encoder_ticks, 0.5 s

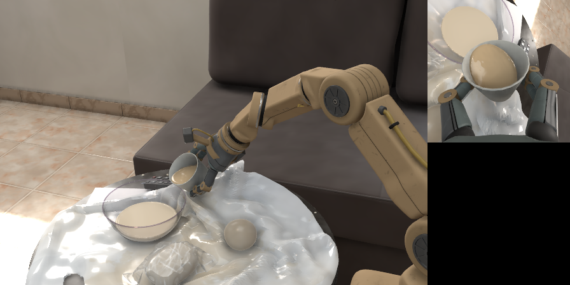R joints 32 43 81 38 29 -18, 521 -213 607, 66 -7 -75, 38 -83 40, 58, tips 0 -39 122, 10 34 123, -10 33 123. Torso joints 83. Camera 139 606 1164, 33 -82 -47, -93 -36 -4
2418,2535,2968,2476,2377,1843,58,0,-39,122,10,34,123,-10,33,123,83

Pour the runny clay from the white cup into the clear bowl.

2340,2528,2933,2049,2361,2216,43,0,-27,121,10,24,122,-10,24,122,83
